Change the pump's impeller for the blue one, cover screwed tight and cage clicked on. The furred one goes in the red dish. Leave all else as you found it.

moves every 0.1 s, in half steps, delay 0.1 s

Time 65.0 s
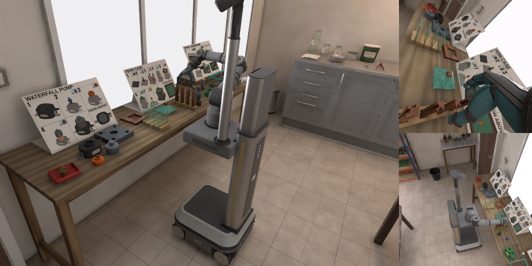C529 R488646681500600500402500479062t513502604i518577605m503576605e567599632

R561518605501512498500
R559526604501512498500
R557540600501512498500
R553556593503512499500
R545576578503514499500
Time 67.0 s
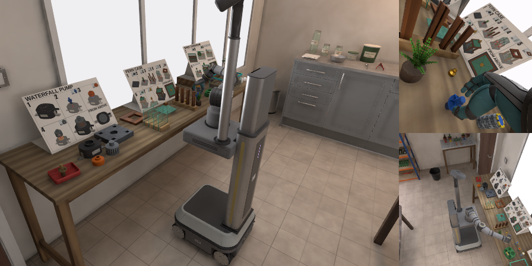C529 R510677717499600500400499500029t513517604i518559605m503560605e559622645

Rt500510500i500496500m500495500
Rt500509500i500495500m500495500
Rt500504500m500497500
Ri499499500m500499500
Rt501506498i499496499m500498499
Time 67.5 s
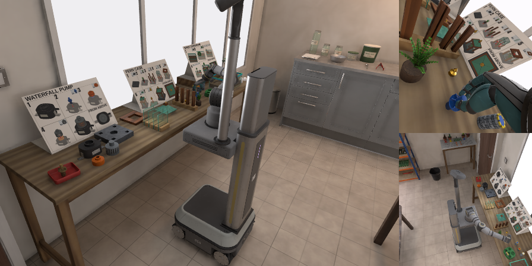C529 R510677716499600500400499500010t513528605i518550605m503550605e559622645

Rt501511496i499494497m500497498
R500498500t501513495i500492497m500496498
R500486500500496500500i500492497m500495498
R498468499500492500500
R495438497500490500500e487488501
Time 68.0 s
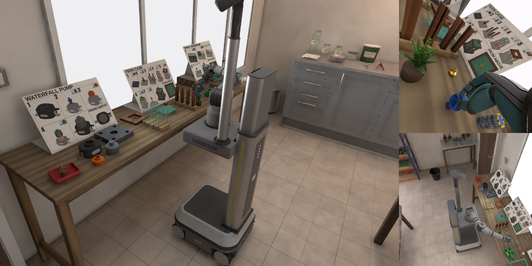C529 R510676717499600500400499499006t513531604i518549605m503550605e559622645

R493410493500488500500m501495498
R488392485500488500500
R481386474500488500500
R471390460500488500500
R462396448498488499500
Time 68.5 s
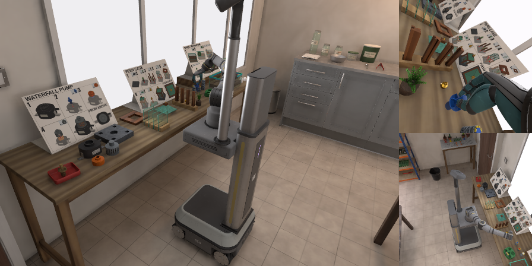C529 R506653712499600500401499489006t513531604i518548605m503550605e556613644

R451410436500488500500
R444424424500490500500
R436442414500490500500
R433456408498488499500e518460471
R430470406497488501500
